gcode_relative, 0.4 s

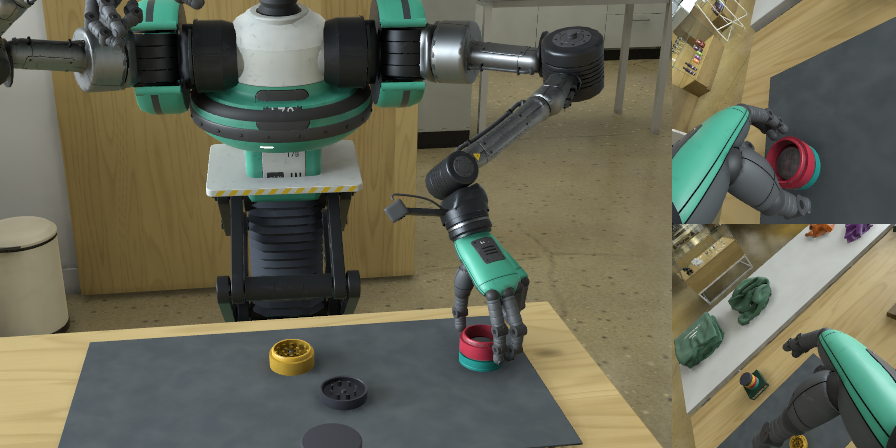R 491 -150 455, 55 65 -52, 65 -73 -22, 96, tips 15 -12 123, 24 105 124, 6 106 125, -10 40 66, -22 39 60. L 548 250 35, 0 0 -100, -91 -40 0, 79, tips 15 1 124, 24 -94 125, 6 -94 125, -10 -41 66, -22 -39 60. Camera 1527 -17 590, -93 7 -36, 8 100 -1

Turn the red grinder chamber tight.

T2 G91 G1 X1.0 Y0.9 Z1.2 A0.4 B-0.4 C46.9 S79.8
